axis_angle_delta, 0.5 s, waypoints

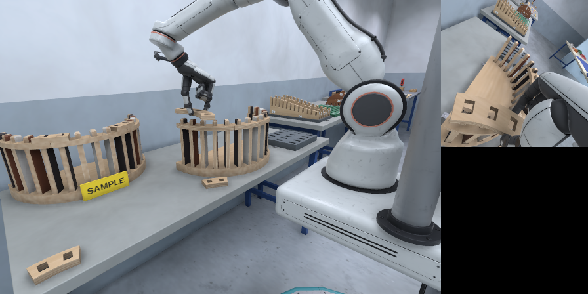R 656 23 256, -1 2 -100, -14 -99 -2, 27, tips 22 34 176, 21 99 178, 9 64 89, -14 60 80, -31 59 73. Base. Camera -71 610 402, 68 -66 -31, -70 -71 -2

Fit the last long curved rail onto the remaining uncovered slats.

position: 0.1 -20.1 -0.1; rotation: -0.06 -0.02 -1.00 9.9; gripper: 1.2; thumb: 0.1 1.3 -0.3; index: 0.2 -1.4 -0.3; middle: 0.0 0.0 0.0; ring: 0.0 0.0 0.0; little: 0.1 0.0 0.0
base: 0.0 0.0 0.0
